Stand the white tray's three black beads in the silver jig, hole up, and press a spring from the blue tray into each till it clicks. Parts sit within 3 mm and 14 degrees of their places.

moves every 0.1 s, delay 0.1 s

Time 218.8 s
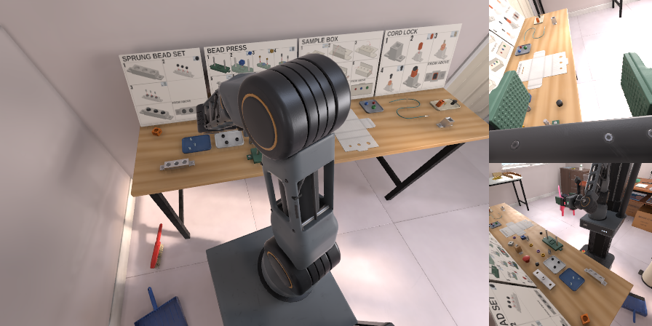C555 R527599359599507514514503401094e514541297

hold
R498504503499498501500
R494511508498495502500
R489519514498492504500
R485525518497489506500
R483529521496486507500
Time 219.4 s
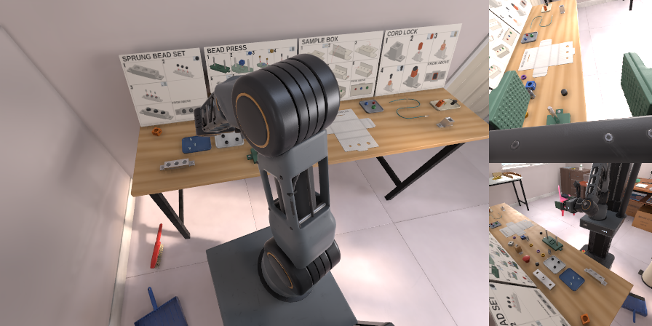C555 R523605363597512522522501403094e512543299

R480533524495485507500
R478535525495484508500
R478536525494484508500
R478536524494484508500
R477536524494484508500
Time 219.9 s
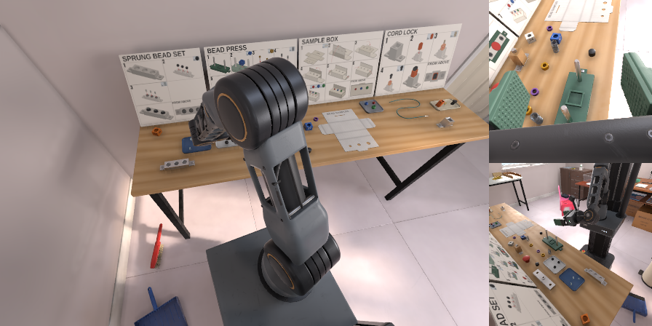C555 R512623376584527546549497413094e505547306

R476536524494484508500
R476536523494483508500
R476536522494483508500
R476536521494484508500
R478535520493485508500
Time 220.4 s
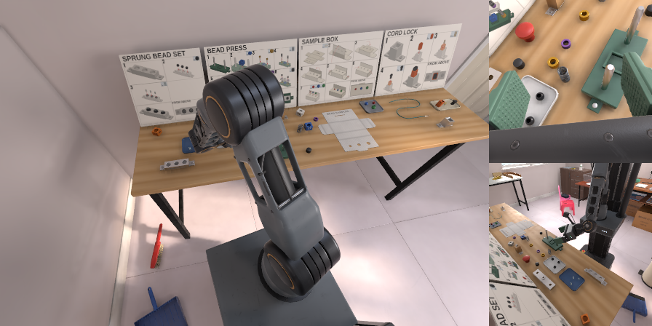C555 R499643389562544564573497432094e500554314

R479533519493486507500
R482529516495488506500
R486525513496491505500
R491516508497494504500
R496506504
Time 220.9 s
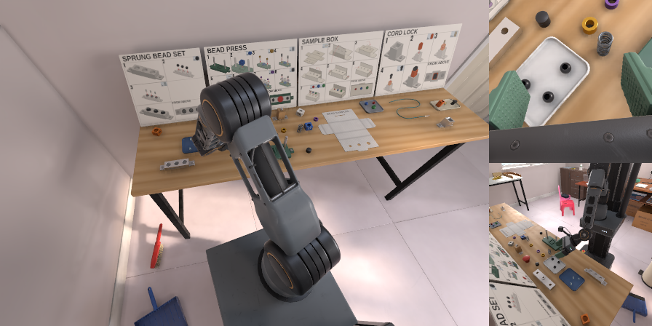C555 R490659397543557570586499448094e497561321

hold
hold
R502503505500498500493
R504505510500497500500
R505506512500497500500
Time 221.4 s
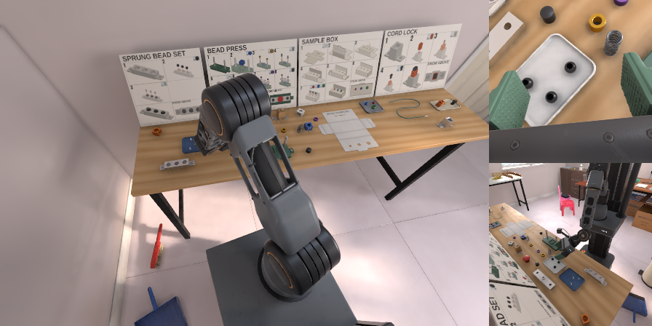C555 R489660399540557572587500451094e497562323

R504506511500497500500
R504508510500497500500
R504509510500497500493
R503509509500497500500
R502510508500497500493
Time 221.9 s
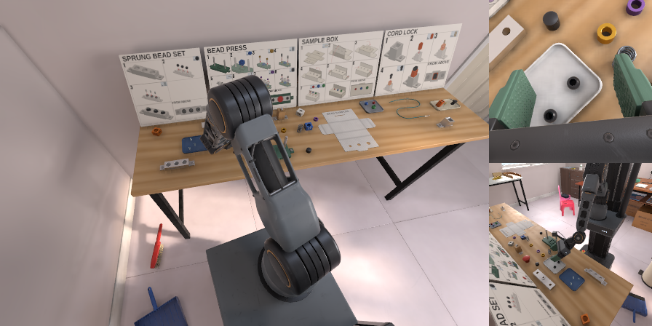C555 R492665405536557573590500456080e498566327

R503512506
R502512504500500500493
R500508503
R500505501500500500493
hold
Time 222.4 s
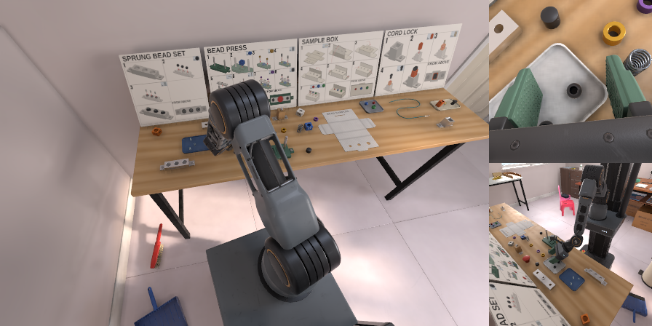C555 R492670408535557574591500458062e498570330

R500500500500500500493
hold
R500500500500500500493
hold
R500500500500500500493
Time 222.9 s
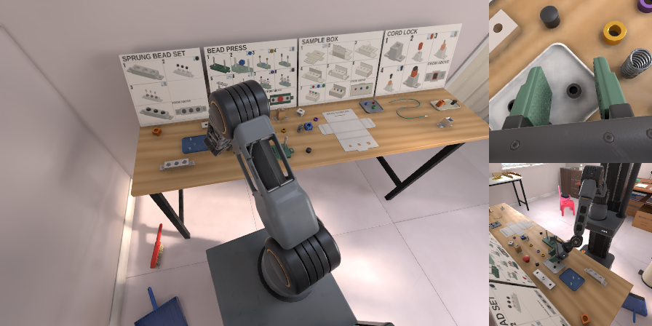C555 R492670408535557574591500458045e498570331

hold
R500500500500500500493
hold
R500500500500500500493
hold
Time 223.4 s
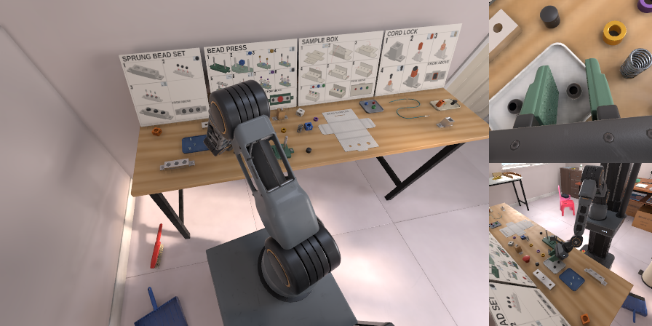C555 R492670408535557574591500458027e498571331

R500500500500500500493
hold
R501500500500500500494
hold
R500498500500500500494
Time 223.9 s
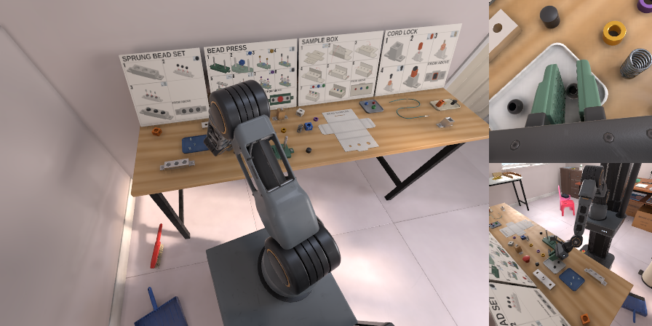C555 R493670408535557574591500458016e498571331

R500492500
R497485498501499500500
R488478495501496500500
R477477491502492500500
R466481485501487500500
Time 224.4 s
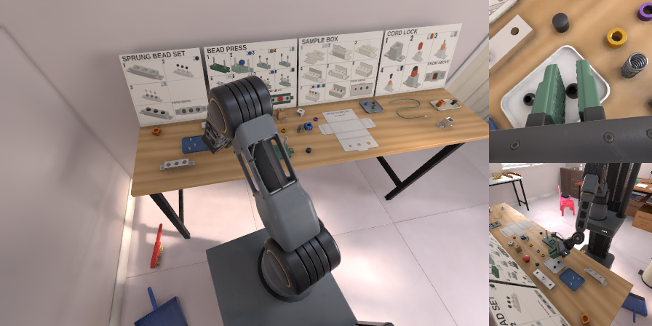C555 R487662406530556577593500464016e498564326

R458487481500484500500
R453492478499483500500
R452497476499483500500
R453499475500482500500
R453500474500482500500
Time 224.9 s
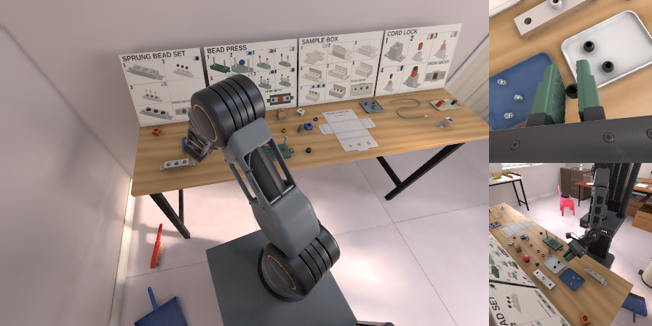C555 R463658393505556583600500494016e492560316

R453500473499482500500
R454502473499483500500
R454502472499483500500
R455503472499483500500
R459504474500484501500
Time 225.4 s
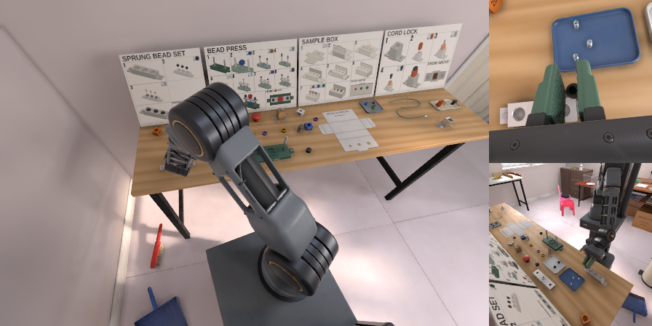C555 R440658379481557580597499524016e487559310

R465506477500487501500
R472506481499490500500
R480505486499493500500
R491503493500496500500
hold
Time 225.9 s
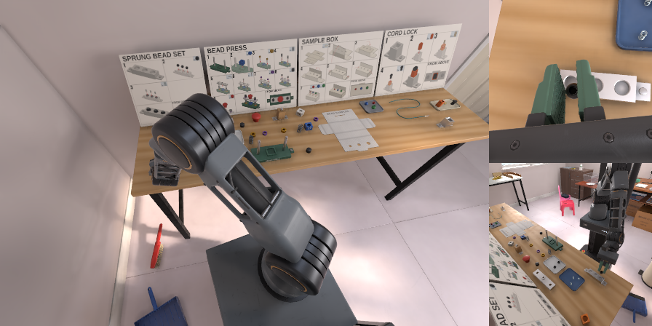C555 R424661369466557574591500542016e481562306

R500500500
hold
R499502502
R496508507
R494514510
R495515508
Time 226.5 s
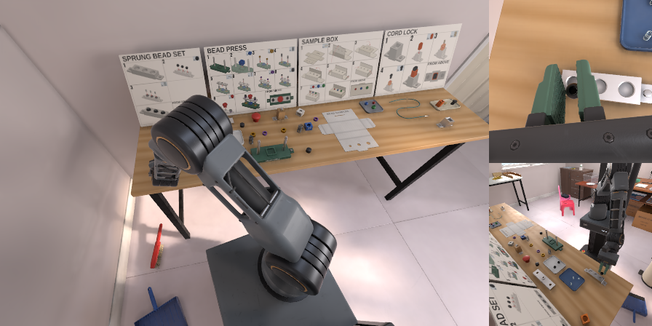C555 R423662370465557574591500542016e480563307

R497512504
R499507501
R500504501500500500510
R500501500500500500508
hold
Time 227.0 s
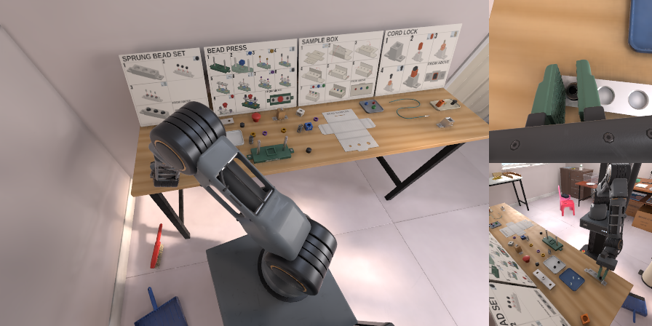C555 R422668373465557574591500542016e477568310

hold
hold
hold
hold
hold
R500493500
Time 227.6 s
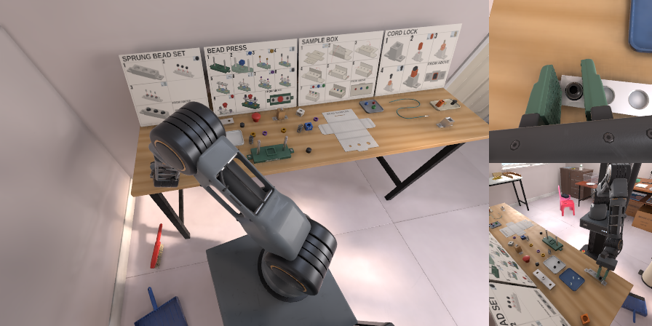C555 R422668372465557574591500542024e477568310

R502486501500500501533
R508479505500501502500
R516477510500503503500
R529483516500505502500
R540491520499507500500
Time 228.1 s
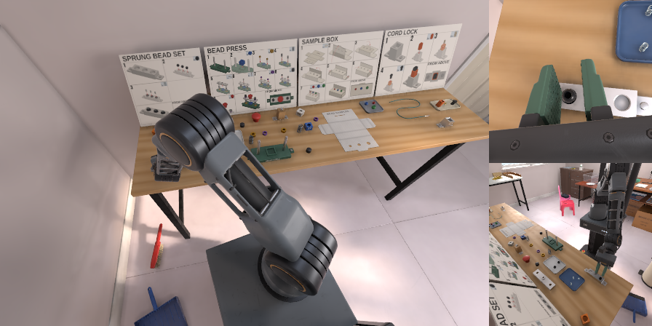C555 R425660375465556575591502541024e482562309

R545497522499508499500
R546499523500509499500
R548501522500509499500
R548502522500509499500
R548502521500509499500
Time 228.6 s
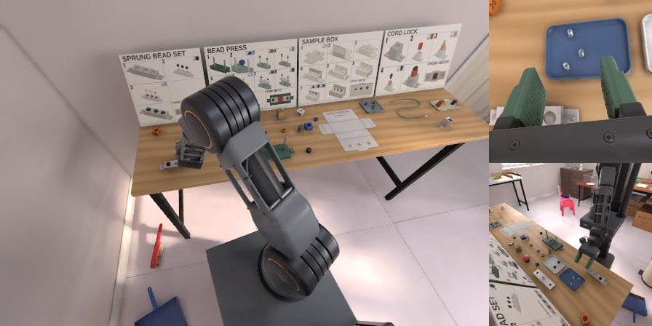C555 R449658386477557579596502527057e492558314

R547503520500508499500
R544502519500507499500
R540502517500507499500
R533501513500506500500
R524501509500504500500
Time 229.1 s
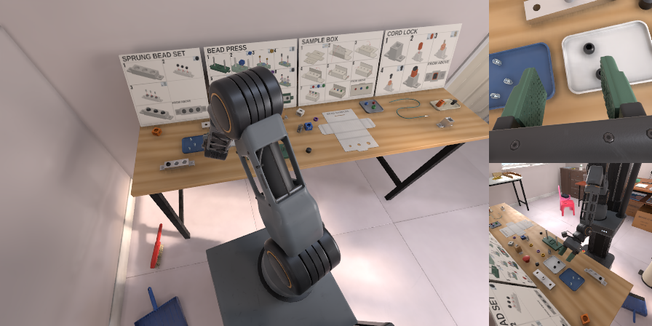C555 R474659397489557581599500513057e501557320

R513500505
hold
hold
R500500500
R500501501500500500493
R499507505
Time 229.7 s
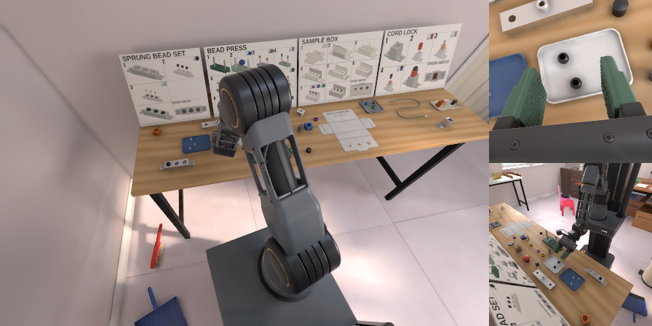C555 R480659400492557581600500509057e504557321

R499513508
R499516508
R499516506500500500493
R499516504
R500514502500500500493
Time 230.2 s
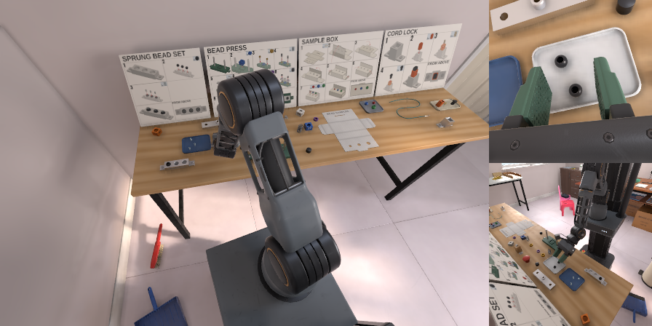C555 R480666403492558581600500509043e502563326

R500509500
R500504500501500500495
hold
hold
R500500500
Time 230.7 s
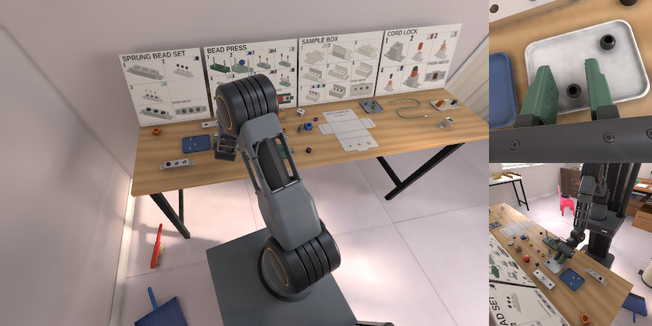C555 R480670404492557582600500509031e501566329

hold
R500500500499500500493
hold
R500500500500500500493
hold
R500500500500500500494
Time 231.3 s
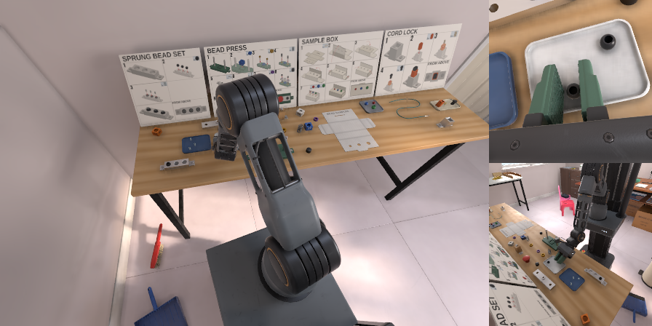C555 R480670404492558581600500509017e501566329

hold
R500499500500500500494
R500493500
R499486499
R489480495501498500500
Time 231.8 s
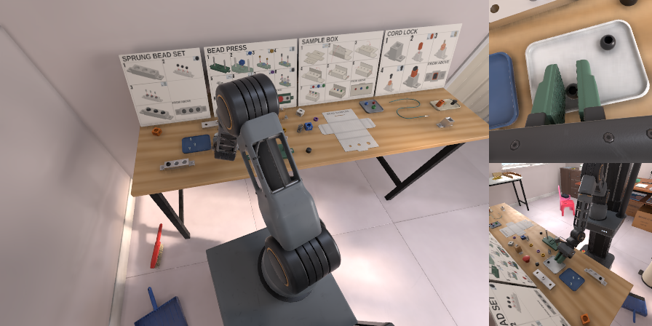C555 R480669404492558581600500509016e502565328

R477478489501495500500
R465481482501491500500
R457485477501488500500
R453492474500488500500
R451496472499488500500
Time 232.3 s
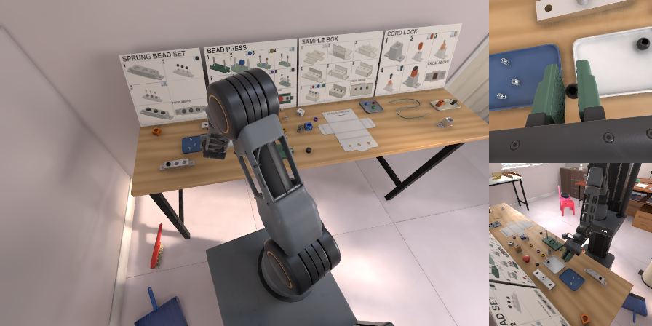C555 R463658395481556581597500523016e497558318

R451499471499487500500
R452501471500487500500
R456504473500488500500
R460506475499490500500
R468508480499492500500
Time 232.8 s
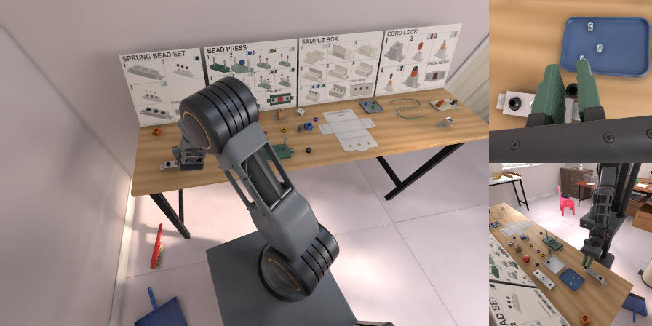C555 R440659381465557575590499543016e490559312

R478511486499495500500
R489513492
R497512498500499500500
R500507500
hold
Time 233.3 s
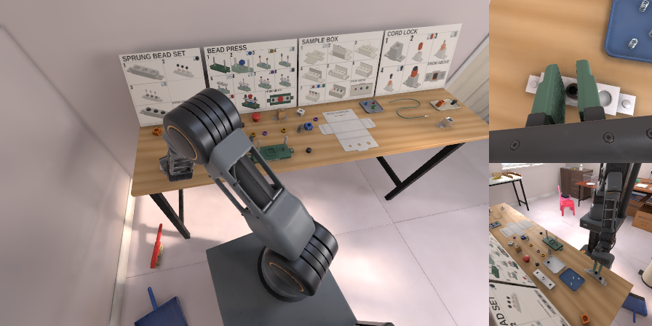C555 R429664374459558571587500550016e483563311

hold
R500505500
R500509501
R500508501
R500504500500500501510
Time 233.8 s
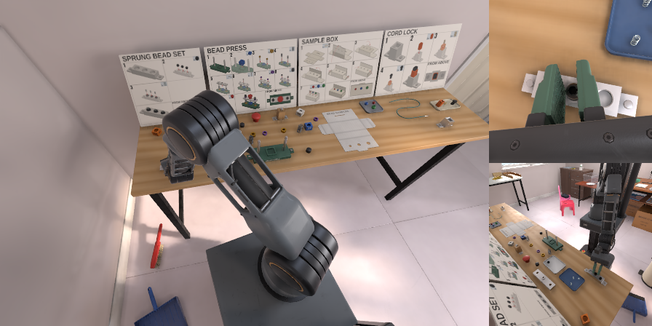C555 R429667374459558571587500550016e482565312

R500502500500500501507
hold
hold
hold
hold
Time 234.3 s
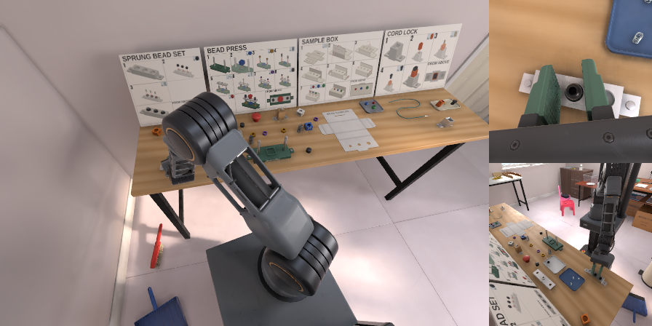C555 R429668374459557571587500550023e482566313

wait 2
R500493500
R501486501500500500507
R508481508501503500500
R516479517501508500500
R526482524501512501500
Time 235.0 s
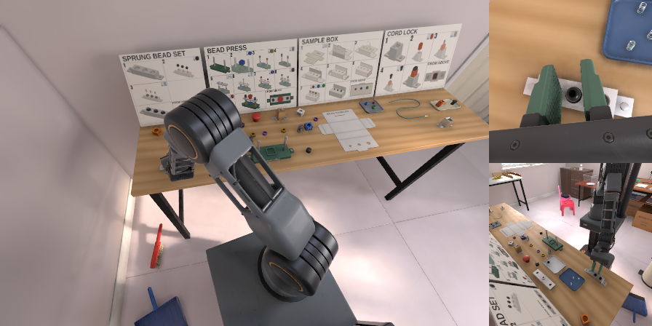C555 R430663376460557572587500548023e484562312

R534487529501515501500
R539494531500517500500
R541498530500517500500
R543501529500518500500
R544502529500518500500
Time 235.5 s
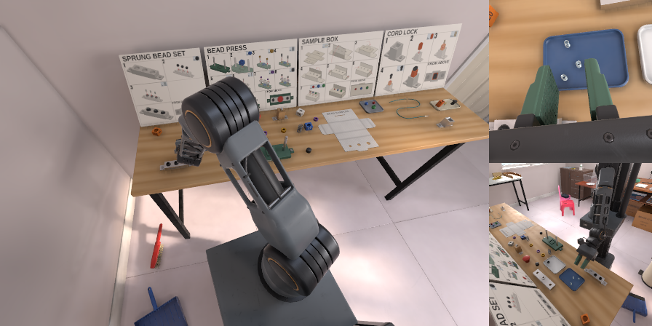C555 R449657391480556581597501523030e491560315

R543504528500518499500
R543504527500518499500
R543505526500518500500
R543507525500517500500
R540509523500516500500
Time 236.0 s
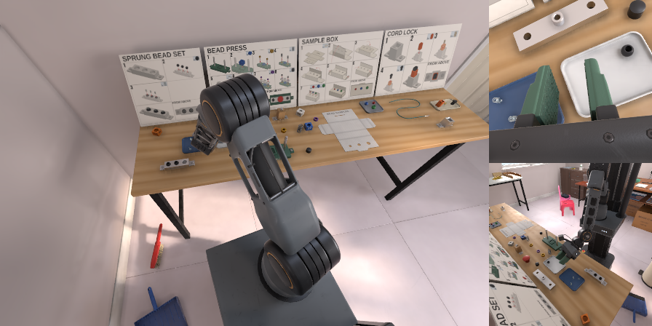C555 R472659406508556582599501489030e497563323

R535511520500514500500
R527512515499511499500
R519512511499507499500
R510511506500504500500
R503509501
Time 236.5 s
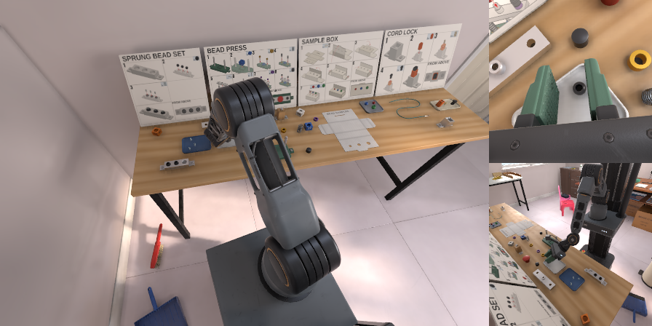C555 R490665416527557577594500467030e500570331

R500504500500500500500
hold
hold
hold
R500505500
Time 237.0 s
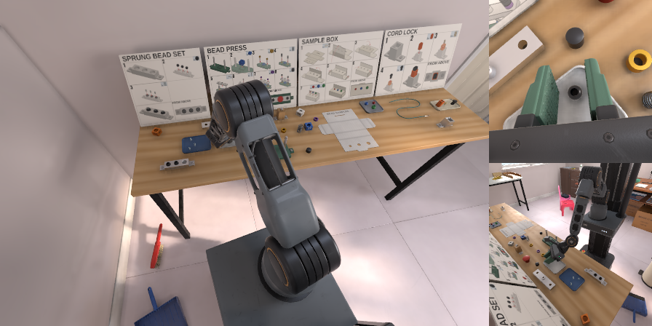C555 R490667416528557577594500466030e500571332

R500509500
R500507500
R500503500
hold
hold
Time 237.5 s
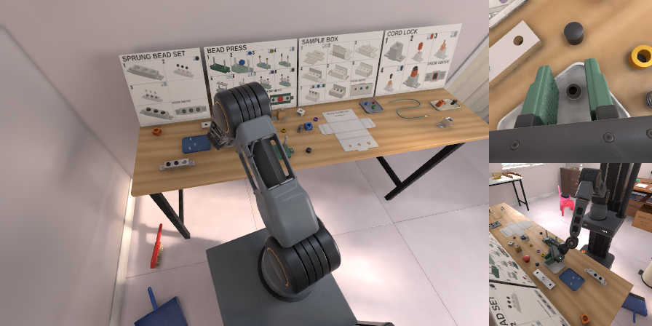C555 R490670416528557577594500466030e499573334

R500500500500500500493
hold
hold
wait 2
R500500500500500500493
hold
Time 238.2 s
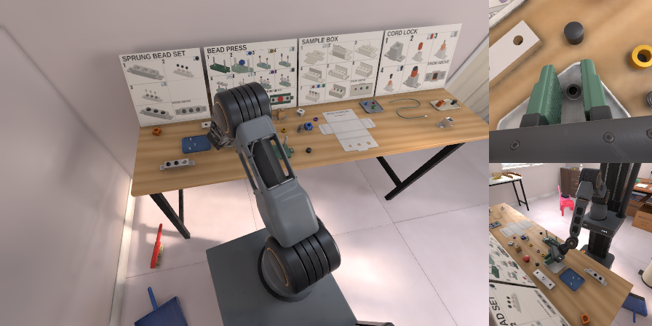C555 R490670416528557577594500466019e499573334

R500500500500500500494
hold
R500500500500500500494
R500499500
R500493500
R498486498
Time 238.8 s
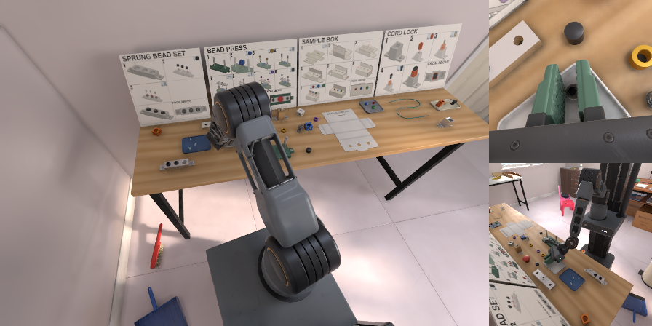C555 R490670416528557577594500466016e499573333

R491480493501498500500
R481478487501495499500
R470480480501492499500
R463484475501490500500
R459490471500488500500
